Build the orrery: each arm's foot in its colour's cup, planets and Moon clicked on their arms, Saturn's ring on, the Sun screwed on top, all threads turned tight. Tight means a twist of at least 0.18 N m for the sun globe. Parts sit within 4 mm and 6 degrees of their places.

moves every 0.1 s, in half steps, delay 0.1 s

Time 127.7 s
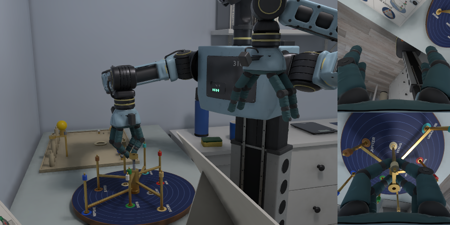C512 R468576478502600501584498555001t519492630i519509631m481509630r481492631e449531552 L551532422500600500429500571112t519566631i519434631m481434631r481566631e622504417

R500514503
R500528503
R500540503
R500538503
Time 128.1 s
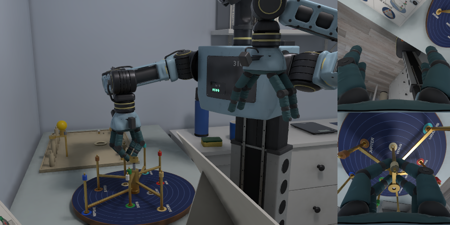C512 R468579478502600501584498555001t519492630i519509631m481509630r481492631e449532552 L551532422500600500429500571112t519566631i519434631m481434631r481566631e622504417

R500528503
R500518503
R500514503
hold
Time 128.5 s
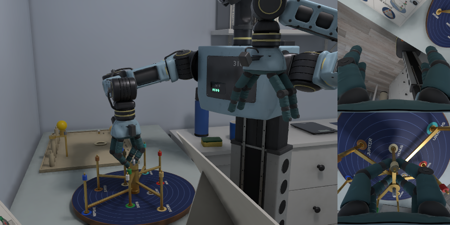C512 R468584478502600501584498555001t519492630i519509631m481509630r481492631e450534552 L551532422500600500429500570112t519566631i519434631m481434631r481566631e622504417

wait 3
Rt500513494i500476486m500476486r500523486
Rt500501500i500501500m500501500r500501500
Rt500498500i500502500m500502500r500498500
Rt500496500i500504500m500504500r500496500
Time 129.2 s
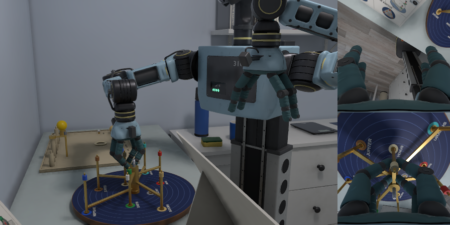C512 R468585478502600501584498555002t519491630i519510631m481510631r481491631e450534553 L551532422500600500429500571112t519566631i519434631m481434631r481566631e622504417

Rt500489500i500509500m500510500r500488500
Rt500483500i500515499m500515499r500483499
Rt500488501i500511500m500512500r500487500
Rm500507500r500493500
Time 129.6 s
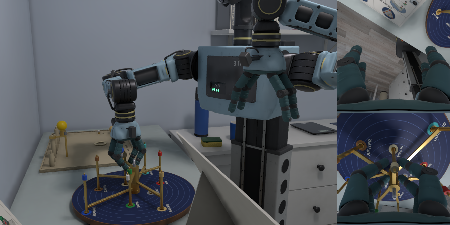C512 R468585478502600501584498555021t519481630i519519631m481519631r481481631e450534553 L551532422500600500429500571112t519566631i519434631m481434631r481566631e622504417

Rm500502500
hold
R500488503
R500466503
R500434503e495470494
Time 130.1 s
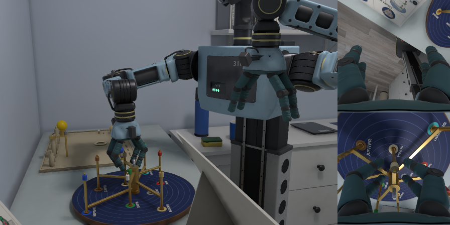C512 R468585478502600501584498555034t519475631i519525631m481525631r481475631e450534553 L551532422500600500429500571112t519566631i519434631m481434631r481566631e622504417

R499402502e493456490
R488388513500508500500
R468396533500522500500
R438426559500542500500
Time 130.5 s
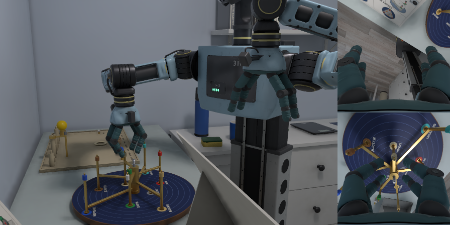C512 R467572479502600500584498554034t519475631i519525631m481525631r481475631e449528552 L551532422500600500429500571112t519566631i519434631m481434631r481566631e622504417

R411464586500562500500
R389494604500576500500
R379510614500582500500
R376516619502586501500
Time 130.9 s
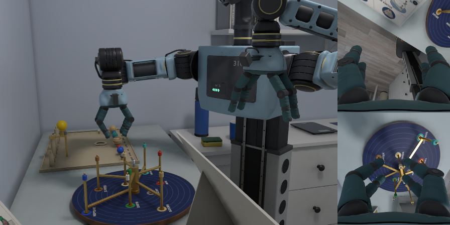C512 R455563490502600499596498527034t519475631i519525631m481525631r481475631e447525565 L551532422500600500429500571112t519566631i519434631m481434631r481566631e622504417

R376518619502586501500
R374518618503586502500
R374518618503586502500
R374518618503586502500
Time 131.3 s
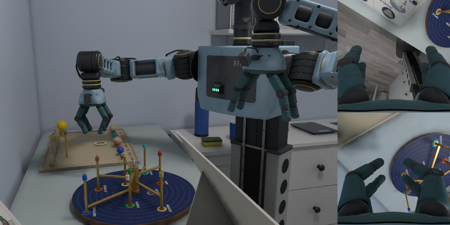C512 R435566509502600498598498480034t519475631i519525631m481525631r481475631e450524584 L551532422500600500429500570112t519566631i519434631m481434631r481566631e622504417

R376518619502588501500
R376518619502588501500
R376518619503588502500
R379518614503584502500e504494511
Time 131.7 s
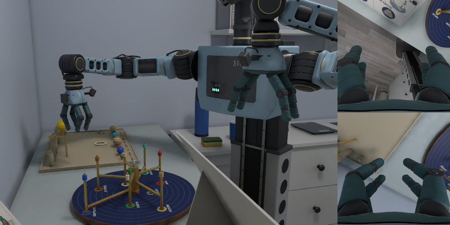C512 R414569528502600498577498436034t519475631i519525631m481525631r481475631e454522594 L551532422500600500429500570112t519566631i519434631m481434631r481566631e622504417

R385516606502578504500e498496499
R404514591502566504500e494498491
R426510572502552504500e492500487
R452508547502536501500
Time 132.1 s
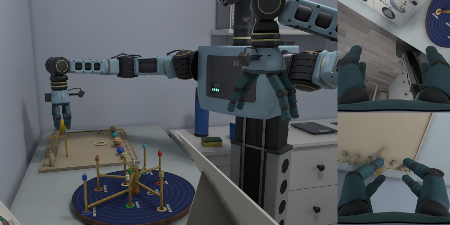C512 R395572546501600499541499409034t519475631i519525631m481525631r481475631e455521595 L551532422500600500429500571112t519566631i519434631m481434631r481566631e622504417

R475504524
hold
R499498502
hold
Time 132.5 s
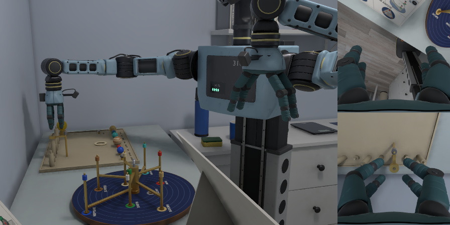C512 R389573552501600499526499404034t519475631i519525631m481525631r481475631e454521593 L551532422500600500429500570112t519566631i519434631m481434631r481566631e622504417

hold
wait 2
R504498498
hold
hold
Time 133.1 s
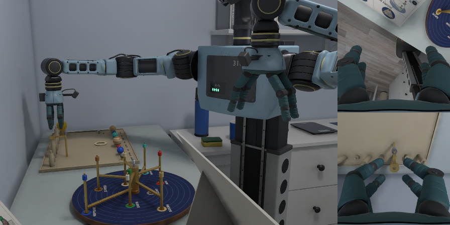C512 R389573552500600499526499404034t519475631i519525631m481525631r481475631e454521593 L551532422500600500429500571112t519566631i519434631m481434631r481566631e622504417

hold
hold
R503528500
R504554498502500501500
R504562498
